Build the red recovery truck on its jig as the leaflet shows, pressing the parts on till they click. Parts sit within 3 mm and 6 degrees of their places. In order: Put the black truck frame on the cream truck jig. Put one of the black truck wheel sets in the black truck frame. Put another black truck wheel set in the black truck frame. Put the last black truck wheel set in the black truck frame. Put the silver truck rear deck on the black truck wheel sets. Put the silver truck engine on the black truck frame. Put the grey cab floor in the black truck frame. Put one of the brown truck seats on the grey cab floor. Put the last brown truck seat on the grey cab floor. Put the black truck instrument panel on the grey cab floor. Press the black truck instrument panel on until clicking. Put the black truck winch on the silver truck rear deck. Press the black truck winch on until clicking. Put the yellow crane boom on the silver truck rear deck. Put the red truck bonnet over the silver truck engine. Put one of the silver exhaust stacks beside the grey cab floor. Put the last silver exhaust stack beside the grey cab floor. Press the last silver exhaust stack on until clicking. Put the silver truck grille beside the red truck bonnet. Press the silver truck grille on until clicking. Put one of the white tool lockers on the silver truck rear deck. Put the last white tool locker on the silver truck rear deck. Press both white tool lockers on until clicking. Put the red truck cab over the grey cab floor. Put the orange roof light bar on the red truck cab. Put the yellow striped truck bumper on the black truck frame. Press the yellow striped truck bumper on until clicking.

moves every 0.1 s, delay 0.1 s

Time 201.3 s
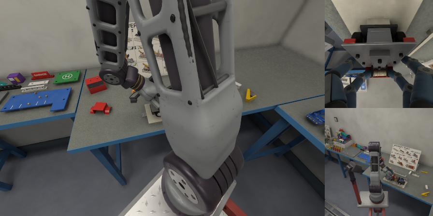C548 R502605350569570519474500597103t518439647i518559646m482527648r482476647e491479303

hold
Rm500503500r500492500
Rm500504500
Rm500506500r500492500
R500501500m500503500r500495500
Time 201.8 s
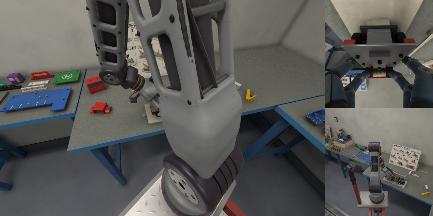C548 R502605350569570519474500597103t518439647i518559646m482530648r482470647e491480303

Rm500501499r500499499
Rm500499499r500501499
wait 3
R500496500
R499492500
R498488499
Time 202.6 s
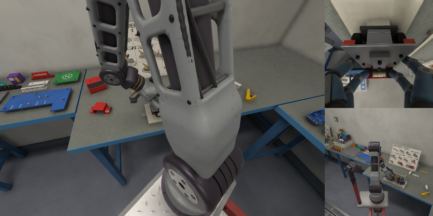C548 R502605350569570519474500597103t518439647i518559646m482531647r482469646e491479303

R498488499
R499492500
R500497500
hold
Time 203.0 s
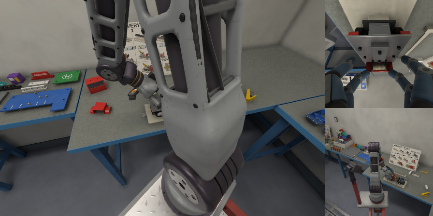C548 R502601350569570519474500597103t518439647i518559646m482531647r482469646e493478300

hold
hold
R500498501499500505500t500512500i500496500m500495499r500503500
R500496501498500509500t500515500i500493500m500492499r500507500
R501494501497500512500t500517500i500489500m500489500r500510500
